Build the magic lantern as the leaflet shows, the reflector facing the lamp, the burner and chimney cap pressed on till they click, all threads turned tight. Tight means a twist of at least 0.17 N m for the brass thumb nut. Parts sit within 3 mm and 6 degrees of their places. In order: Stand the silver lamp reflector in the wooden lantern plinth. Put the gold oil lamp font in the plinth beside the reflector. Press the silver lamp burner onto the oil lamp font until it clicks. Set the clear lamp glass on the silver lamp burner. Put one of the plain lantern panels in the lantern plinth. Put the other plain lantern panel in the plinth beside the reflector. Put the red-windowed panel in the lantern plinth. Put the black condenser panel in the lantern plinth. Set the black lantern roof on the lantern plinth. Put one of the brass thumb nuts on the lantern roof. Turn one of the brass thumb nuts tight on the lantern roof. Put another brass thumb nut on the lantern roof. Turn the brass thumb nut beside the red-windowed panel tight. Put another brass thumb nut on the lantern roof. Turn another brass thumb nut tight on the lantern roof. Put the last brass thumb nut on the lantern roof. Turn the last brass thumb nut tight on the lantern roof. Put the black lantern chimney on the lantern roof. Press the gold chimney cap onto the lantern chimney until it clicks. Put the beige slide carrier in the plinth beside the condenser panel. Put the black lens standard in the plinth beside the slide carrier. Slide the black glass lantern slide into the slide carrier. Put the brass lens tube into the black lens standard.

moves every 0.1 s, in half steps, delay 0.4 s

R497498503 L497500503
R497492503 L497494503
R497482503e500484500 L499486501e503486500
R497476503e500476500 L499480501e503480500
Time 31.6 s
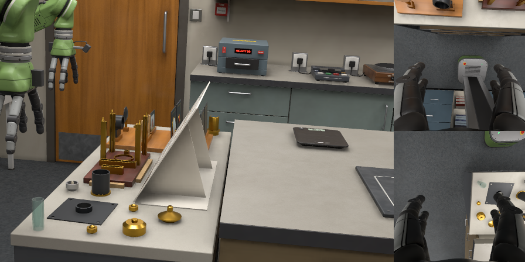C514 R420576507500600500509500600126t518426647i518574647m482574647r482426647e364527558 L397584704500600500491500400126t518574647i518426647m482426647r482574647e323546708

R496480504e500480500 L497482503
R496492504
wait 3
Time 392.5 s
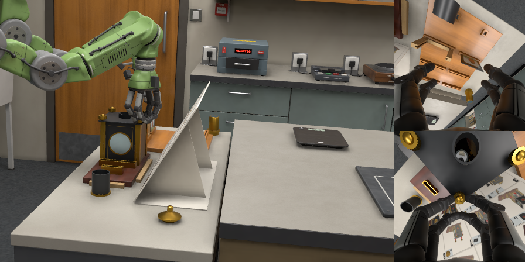C514 R470596640500600500567500574016t517485645i518517646m482505642r482496642e408558601 L465595729519598506470500596093t518554647i518446646m482446647r482554647e395566687

R496498496500514500500
hold
hold
R497498494500510500500
R494498494500520500500t502529484i499456472
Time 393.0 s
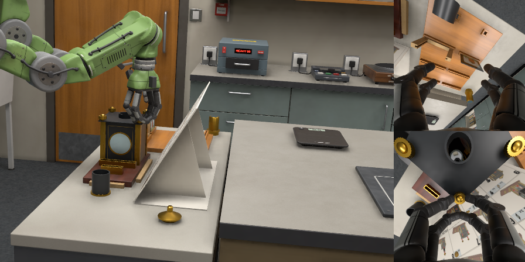C514 R470596640500600500579500562017t517485645i518517646m482505642r482496642e408558601 L466595729519598506470500596093t518554647i518446646m482446647r482554647e395566687

R494498494500524500500i499456472e496494496 Le501502501
R492498497501522499500i499456472
R492498500501514499500i499457472
Ri499457472
Ri499457472
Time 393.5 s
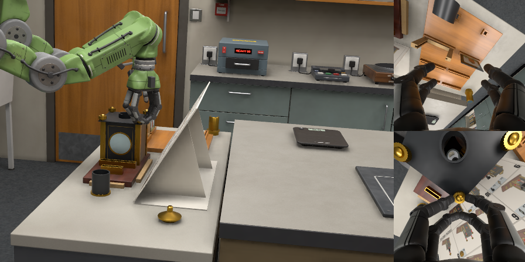C514 R470596639500600499584500553016t518485645i518516646m482505642r482496642e407558600 L466595729519598506470500596093t518554647i518446646m482446647r482554647e395566687

Ri499457472
R496498499500500500500i499457472
Ri499457472
Ri499457472
Ri499457472
R497498497i499457472
Ri499457472
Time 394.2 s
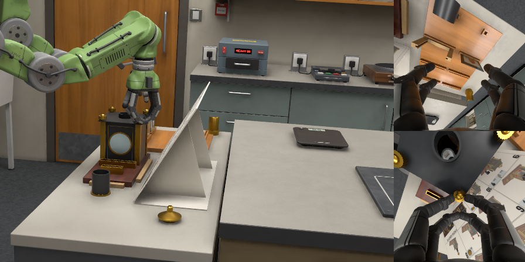C514 R469596638501600499589500546015t518485645i518516646m482505642r482496642e407558600 L466595729519598506470500596093t518554647i518446646m482446647r482554647e395566687

Rr500529480
Rm500472480r500528480
R497498497m500473480r500527480
hold
Rm500474480r500526480
Rm500475480r500525480
Ri500471481m500474480r500526480
Ri500472481m500475481r500525481
Rt500519487i500473480m500476481r500524481
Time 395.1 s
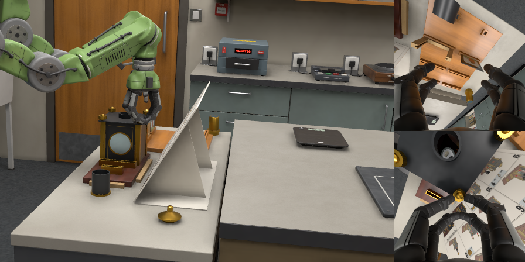C514 R470596638501600499589500546010t519487645i518513645m482505641r482496641e407558600 L466595729519598506470500596093t518554647i518446646m482446647r482554647e395566687

Rt500518488i500474481m500477482r500522482
Rt500510493i500484489m500487491r500512491
Rt500493501i500506501m500508503r500491503
Rt500481504i500522506m500524508r500476508
Rt501481504i500525506m500525507r500475507
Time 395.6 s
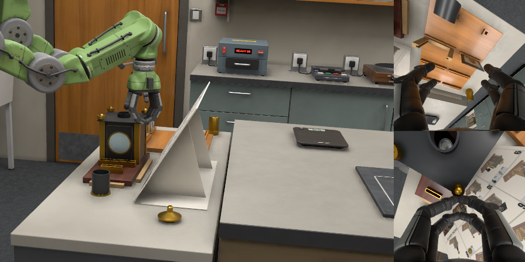C514 R470596637501600499589500546000t518493642i518503641m482505639r482496639e407558600 L466595729519598506471500596093t518554647i518446646m482446647r482554647e395566687

Ri500521504m500516504r500484504
Rt500497501i500508501m500505501r500495501
Rt500501500i500499500m500499500r500501500
Rt500502500m500498500r500502500
Rt500502500i500496500m500497500r500503500
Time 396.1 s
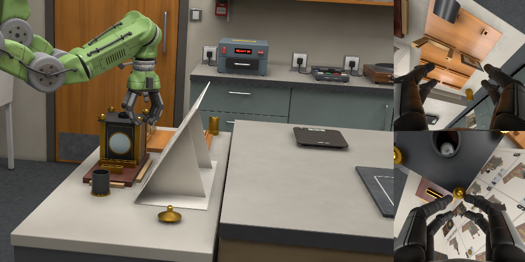C514 R469596638501600500589500546033t518475646i518524647m482526646r482474646e407558600 L465595729519598506470500596093t518554647i518446646m482446647r482554647e395566687

hold
Rm500498500r500502500
Rt500501500m500498500r500502500
R496498501t500502499i500495498m500497499r500503499
R493498507t500500501i500500499m500499500r500501500
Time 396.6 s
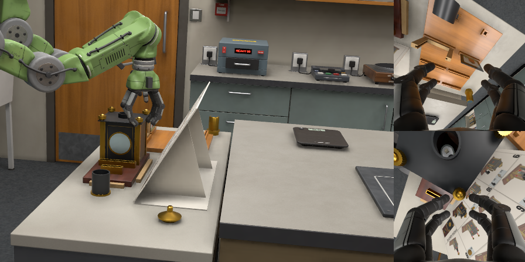C514 R470596638500600500589500546034t518475646i518525647m482526646r482474646e407558600 L466595729519598506470500596093t518554647i518446646m482446647r482554647e395566687

R493496507501498501500t500501500i500496499m500498500r500502500
R497496503501496501500t500505499i500492498m500493498r500507498
R500498500500484500500t500500501i500501501m500500501r500500501
R501496501500466500500t500498501m500502501r500498501
R503494506500444500500i500505501
